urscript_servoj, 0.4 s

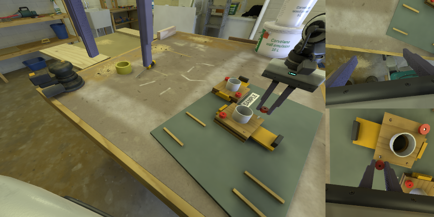R joints 100 25 -95 56 -82 94 -123, 601 -216 968, 0 0 -100, 43 90 0, 24. L joints 154 37 -122 93 -42 101 -134, 385 215 1190, 0 0 -100, 0 -100 0, 128. Torso joints 327. Base. Camera 148 27 1300, 68 24 -69, 33 -94 0
servoj([1.7491, 0.4375, -1.6597, 0.9831, -1.4257, 1.6482, -2.1517]) # right
rq_move(206) # right
servoj([2.6894, 0.6505, -2.1330, 1.6272, -0.7369, 1.7585, -2.3393]) # left
rq_move(0) # left
set_torso([0.327])
set_base([0.000, 0.000, 0.0000])

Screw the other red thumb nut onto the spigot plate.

servoj([1.7445, 0.4639, -1.6597, 1.0539, -1.4280, 1.6345, -2.1073]) # right
rq_move(255) # right
set_base([0.000, 0.000, 0.0002])
